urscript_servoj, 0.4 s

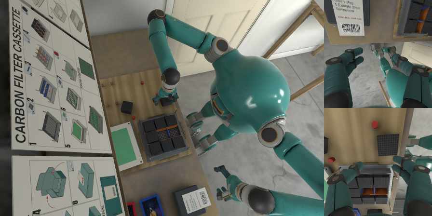R joints 118 73 -77 129 -78 85 89, 394 -150 94, 0 0 -100, -99 11 0, 67, tips 0 -43 146, 12 41 146, -12 41 147. L joints 63 119 -23 123 -45 77 -64, 368 297 186, -1 -33 -94, -14 -93 33, 67, tips 0 43 145, 12 -42 147, -12 -42 147. Torso joints 375. Base. Camera 691 205 1004, -27 -32 -91, -90 42 11
servoj([2.0648, 1.2681, -1.3513, 2.2560, -1.3623, 1.4793, 1.5522]) # right
rq_move(120) # right
set_thumb([0.000, -0.043, 0.146]) # right
set_index([0.012, 0.041, 0.146]) # right
set_middle([-0.012, 0.041, 0.147]) # right
servoj([1.0937, 2.0824, -0.3933, 2.1404, -0.7872, 1.3435, -1.1209]) # left
rq_move(119) # left
set_thumb([0.000, 0.043, 0.145]) # left
set_index([0.012, -0.042, 0.147]) # left
set_middle([-0.012, -0.042, 0.147]) # left
set_torso([0.375])
set_base([0.000, 0.000, 0.0000])

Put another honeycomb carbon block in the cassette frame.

servoj([2.0005, 1.3899, -1.3559, 2.3971, -1.4078, 1.4418, 1.5459]) # right
rq_move(119) # right
servoj([1.0928, 2.0808, -0.3914, 2.1397, -0.7894, 1.3455, -1.1193]) # left
set_thumb([0.000, 0.042, 0.146]) # left
